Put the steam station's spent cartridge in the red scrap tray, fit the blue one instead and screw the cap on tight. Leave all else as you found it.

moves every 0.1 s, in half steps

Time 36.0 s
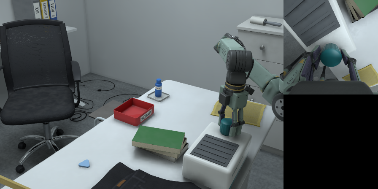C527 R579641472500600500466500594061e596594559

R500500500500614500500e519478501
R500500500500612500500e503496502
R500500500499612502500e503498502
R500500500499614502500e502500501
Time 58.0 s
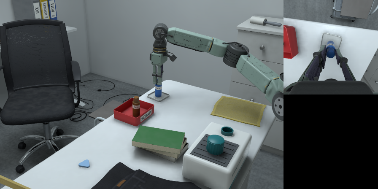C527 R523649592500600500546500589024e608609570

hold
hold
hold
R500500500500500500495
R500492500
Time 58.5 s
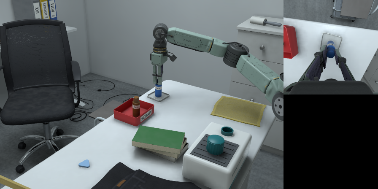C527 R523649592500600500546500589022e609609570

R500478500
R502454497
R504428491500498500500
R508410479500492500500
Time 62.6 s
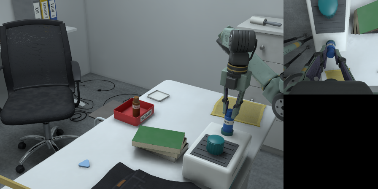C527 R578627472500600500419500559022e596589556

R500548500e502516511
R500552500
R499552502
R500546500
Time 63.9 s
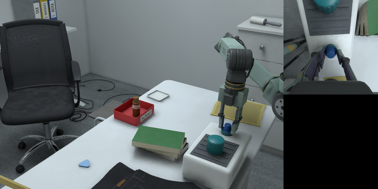C527 R578641472500600500419500559038e596596559

hold
R500494500500500500532
R500482500
R496468492
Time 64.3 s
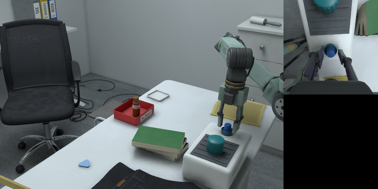C527 R578639472500600500419500559048e596595559

R486454478e487466473
R472456457500496500500e454478454
R458466435500494500500e424492435
R449482421500494500500
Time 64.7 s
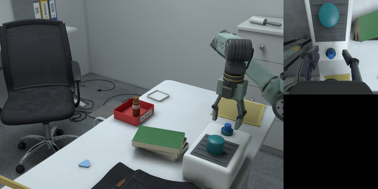C527 R573630463500600500418500557070e587591550

R448488418500494500500e424496418
R453492424500494500500e429512424
R460498436e445510436
R472500457499498502500
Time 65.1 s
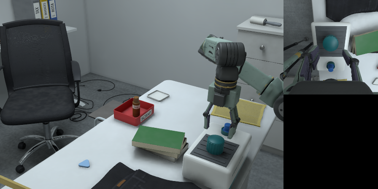C527 R563628447501600500416501554070e572591534

R485500477499498502500
hold
R498500499
hold
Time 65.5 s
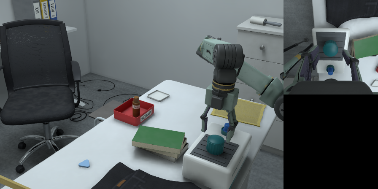C527 R561628444500600500416500554070e570591531

hold
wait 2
R502522501
R503544502500500500494
R503558502
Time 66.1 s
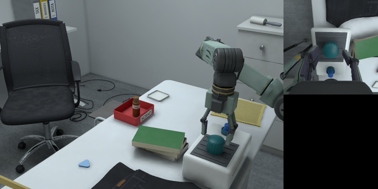C527 R561633445500600500416500554070e570593532

R502558501
R500540500
R500520500
hold
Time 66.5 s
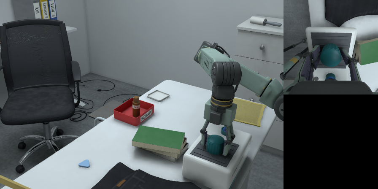C527 R561642445500600500416500554064e569597533

hold
R500500500
hold
R500500500500500500478
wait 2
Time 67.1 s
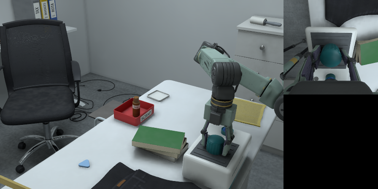C527 R561642445500600500416500554057e569597533

hold
hold
hold
hold
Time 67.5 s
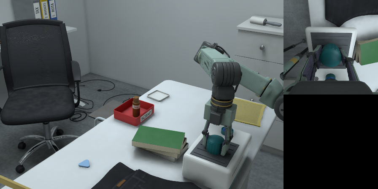C527 R561642445500600500416500554052e569597533

hold
hold
R500494500
R502486501500498500500
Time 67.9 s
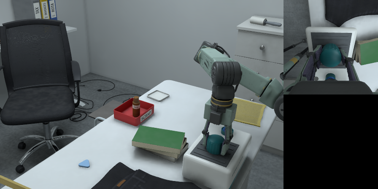C527 R561641445500600500416500554051e569597533

R509474514500496500500
R518466530500494500500
R533464553500490500500
R544470572500484500500e545504557
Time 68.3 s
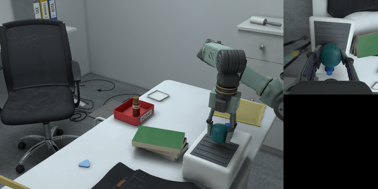C527 R567634453500600499412500548051e573596538

R550478578501482498500
R550486581501482498500
R546498570501486498500
R536512556503488500500
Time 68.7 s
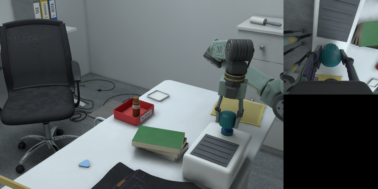C527 R576632467499600499408500538051e583602552

R521528532
R509538514501496498500
R500530503
R500516500
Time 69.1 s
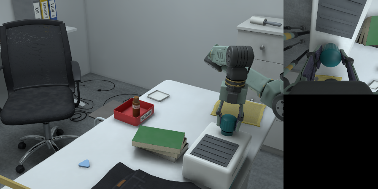C527 R578638472500600500406500535051e585608556

hold
R500502500
hold
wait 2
R500502500
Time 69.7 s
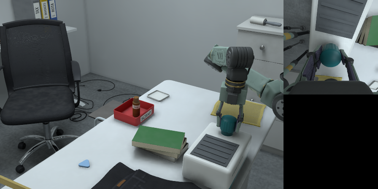C527 R579639472500600500406500535051e585609556

R500504500
R500506500
R500508500
hold
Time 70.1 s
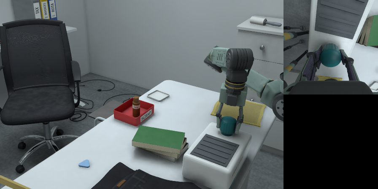C527 R578640472500600500406500535051e585609557

hold
hold
R500504500
R500508500500506500500e506494502
R500508500500532500500e520476510
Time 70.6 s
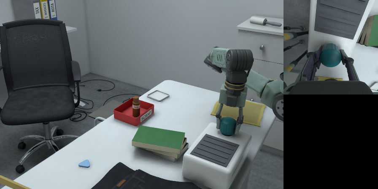C527 R579641472500600500407500536051e585609557

R500502500500564500500
R500502500500590500500
R500502500500606500500
R500502500500610500500e556426504
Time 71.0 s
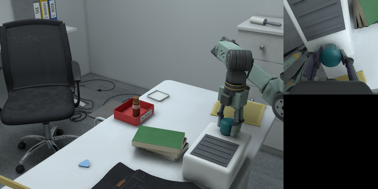C527 R578641472500600500445500583051e594598559

R500502500500610500500e537450500
R500502500500612500500e517478500
R500502500500610500500e500500500
R500502500500612500500e501498498
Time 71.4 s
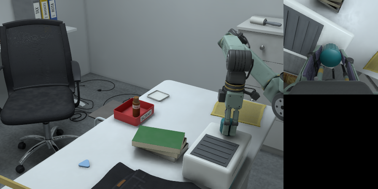C527 R578641472500600500522500597051e599591559

R500502500500614500500e500500500
R498502499500612500500e500498500
R498502499500610500500e498502499
R498502499500614500500e496506499
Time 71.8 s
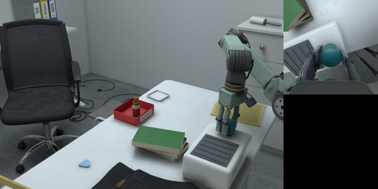C527 R579641472500600500582500557051e599591559

R498502499500612500500e497504500
R498502499500612500500e496504499
R498502499500612500500e500498500
R498502499500612500500e498500499
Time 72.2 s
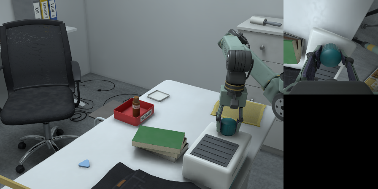C527 R579642472500600500595500468051e599591559

R498502499500610500500e500500500
R498502499500612500500e498502499
R498502499500614500500e496504499
R498502499500610500500e497504500
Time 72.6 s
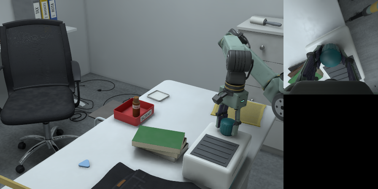C527 R579642472500600500541500409051e599591559

R498502499502612501500e493504500
R498502499502612501500e499498502
R498502499500614500500e500500500
R500502500500614500500e503498500
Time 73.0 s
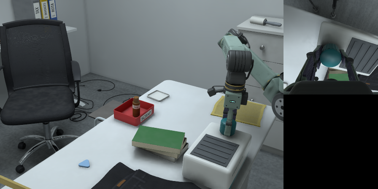C527 R579642472500600500460500408051e599591559

R500502500500612500500e500500500
R500502500500610500500e516478499
R500502500500604500500e514480498
R500502500500564500500e503498500
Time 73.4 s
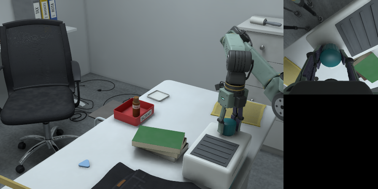C527 R579642472500600500406500466051e601588559

R500502500500524500500
hold
hold
R500502500500498500510
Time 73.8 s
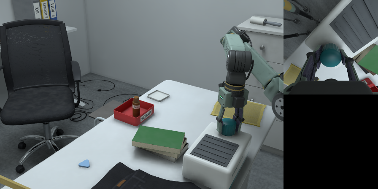C527 R579642472500600500403500476051e601589559

R500502500500498500509
hold
hold
R500500500500492500500
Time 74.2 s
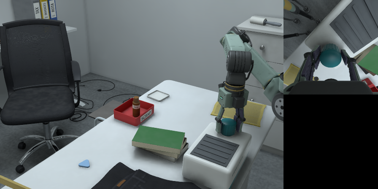C527 R579642472500600500403500476061e601589559

R500500500500454500500
R500500500500412500500e454558502
R500500500500390500500
R500500500502386501500e464546496
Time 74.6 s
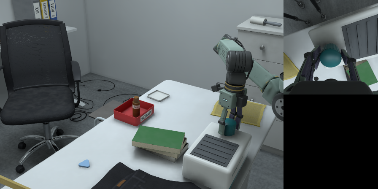C527 R578642472500600500429500430061e593599559

R500500500502386501500e484520495
R500500500500390500500e501498498
R500500500500388500500e500500500
R500500500500388500500e500500500
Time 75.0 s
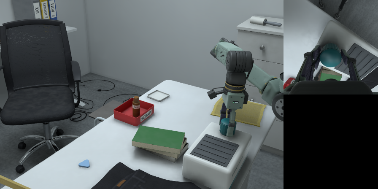C527 R579642472500600500505500400061e591601559

R500500500500386500500e500500497
R500500500500388500500e501498498
R500500500500388500500e498502499
R500500500500386500500e503496500
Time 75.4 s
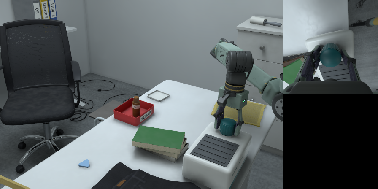C527 R579642472500600500577500437061e591602559

R500500500500388500500e498502499
R500500500500388500500e500500500
R500500500500386500500e500500500
R500500500502386501500e500498500
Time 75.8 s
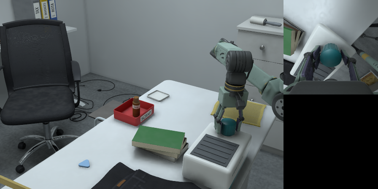C527 R579642472500600500599500515061e591602559

R500500500500388500500e498502499
R500500500500388500500e503496500
R500500500500386500500e498502499
R500500500500388500500e501498498
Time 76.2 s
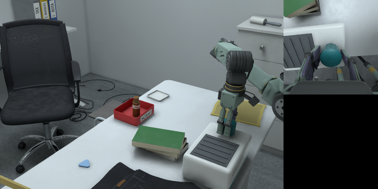C527 R579642472500600500554500584061e591602559

R499500502500390500500e503498500
R499500502502388501500e500498500
R500500500500386500500e497502498
R500500500500388500500e502496497
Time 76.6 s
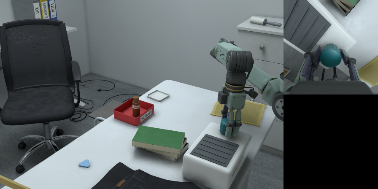C527 R578642472500600500476500597061e591602559

R500500500500386500500e492510497
R500500500500394500481e482524494
R500500500500432500500
Re497504498
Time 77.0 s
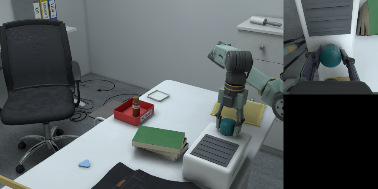C527 R578642472500600499418501558053e589605558

hold
hold
hold
hold
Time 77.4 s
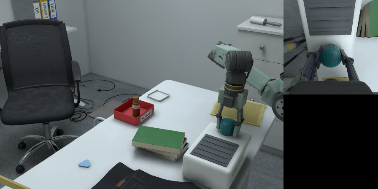C527 R578642472500600499418500557052e589605558

hold
R500500500502508501500
R500500500502546501500
R500500500500588500500
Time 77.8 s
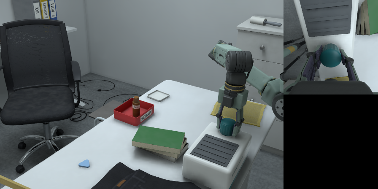C527 R578642472500600500427500568051e591602559

R500500500500608500500e555426503
R500500500500612500500e539448501
R500500500500612500500e517478500
R500500500500610500500e500500500
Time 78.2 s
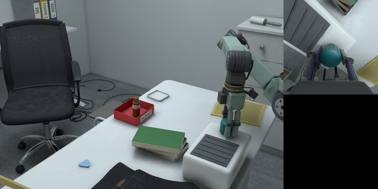C527 R578642472500600500499500600051e598592559

R500500500500612500500e503496500
R500500500500610500500e500500500
R501500498500612500500e501498498
R501500498500614500500e498500499
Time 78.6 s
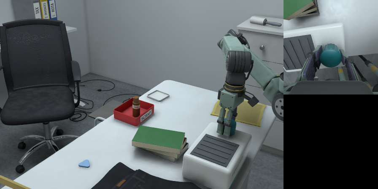C527 R578642472500600500573500568051e599592559

R501500498500612500500e496502499
R500500500500612500500e498500499
R498500499500612500500e497502498
R498500499500612500500e501498498
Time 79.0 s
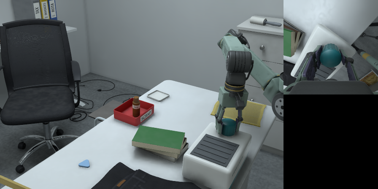C527 R579642472500600500600500502051e599592559

R498500499500616500500e498500499
R498500499500614500500e500498500
R498500499500614500500e500500500
R498500499500610500500e497504500
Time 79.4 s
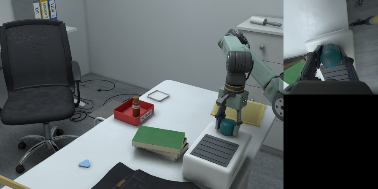C527 R579642472500600500559500420051e599592559

R498500499499610502500e498502499
R498500499499612502500e496504499
R498500499500616500500e501496498
R498500499500614500500e500498500
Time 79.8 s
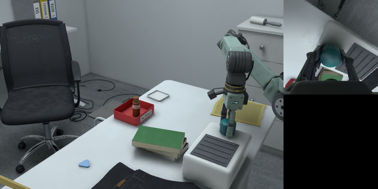C527 R579643472500600500492500400051e599592559

R498500499500614500500e500500500
R497500500500614500500e500500500
R497500500500612500500e518476498
R499500502502606501500e517478497
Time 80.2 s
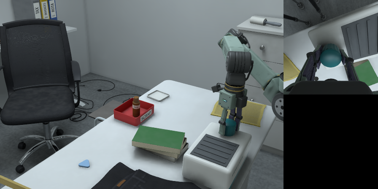C527 R579643472501600500420500439051e600590559

R500500500502566501500e504494501
R500500500500524500500
hold
hold
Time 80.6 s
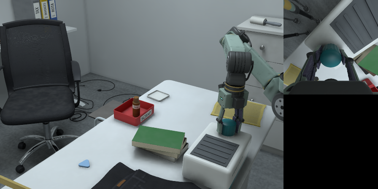C527 R579643472500600500403500475051e601589559

R499500502500500500510
R499500502500500500509
hold
hold
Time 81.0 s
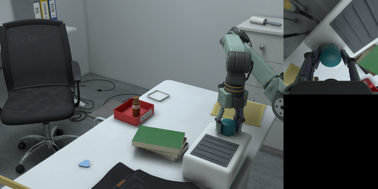C527 R578643472500600500403500475061e601589559

R501500498500476500500
R501500498500432500500e464546501
R500500500500398500500
R498500499500386500500e452562498
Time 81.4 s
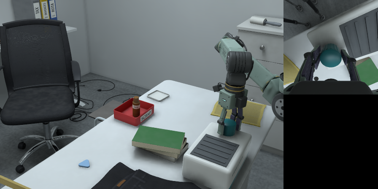C527 R579643472500600500423500437061e595598559

R500500500500388500500e471538496
R500500500502388501500e491510499
R500500500500386500500e503496500
R500500500500388500500e503496500
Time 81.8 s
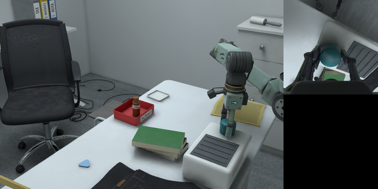C527 R578643472500600500495500400061e591602559

R500500500500388500500e504494501
R500500500500390500500e503496500
R500500500500386500500e497504498
R500500500500388500500e497504500
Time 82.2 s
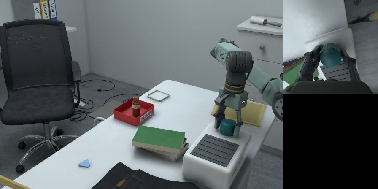C527 R578643472500600500570500429061e591602559

R500500500500386500500e500500500
R500500500500388500500e503496500
R500500500500386500500e498502499
R500500500500386500500e500500500
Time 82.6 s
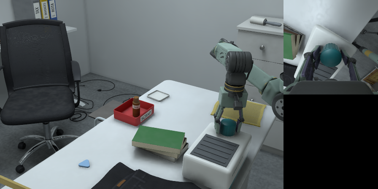C527 R578643472500600500600500494061e591602559

R500500500500386500500e500500500
R500500500502386501500e501496498
R500500500500386500500e503496500
R500500500500388500500e502498501
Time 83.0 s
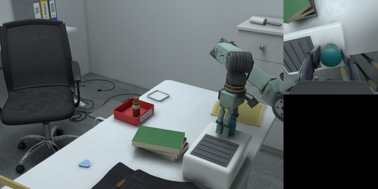C527 R578643472500600500563500577061e591602559

R500500500500388500500e497504500
R500500500500386500500e500500500
R500500500500386500500e500500497
R500500500500386500500e498502499
